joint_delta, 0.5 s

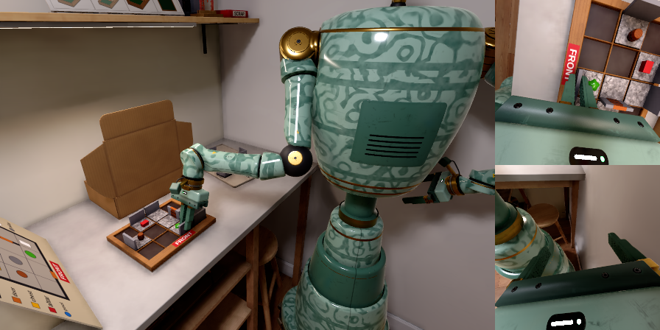R joints -61 31 -4 116 121 -28 51, 112 -198 878, 55 65 -53, 83 -48 26, 110. L joints -30 -8 88 101 45 -101 100, -195 544 865, -31 14 -94, 42 91 0, 10. Torso joints 463. Base. Camera -834 234 1411, 88 16 -45, 17 -98 -1

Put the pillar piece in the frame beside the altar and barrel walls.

L501499497497494507499506 B500500500
